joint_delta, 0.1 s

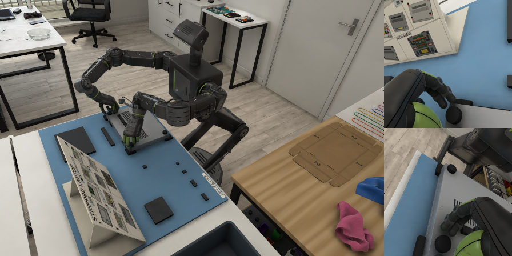R joints 95 33 -101 74 127 -105 -123, 448 -191 57, 0 -1 -100, -97 24 0, 34, tips 15 22 124, 24 72 126, 6 71 125, -10 40 66, -21 39 60. L joints 107 24 -110 117 69 -95 129, 447 104 59, 0 0 -100, -80 -61 0, 35, tips 15 -22 125, 24 -72 126, 6 -71 125, -10 -40 66, -21 -39 60. Torso joints 255. Base. Camera 782 1019 954, -47 -61 -64, -83 56 7

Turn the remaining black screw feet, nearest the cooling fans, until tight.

R500504502503501506504490t500505500i499494500m500495500r500500500l500500500 L498502497502494505495489t500494500i500507500m500505500r500500500l500500499 B500500500
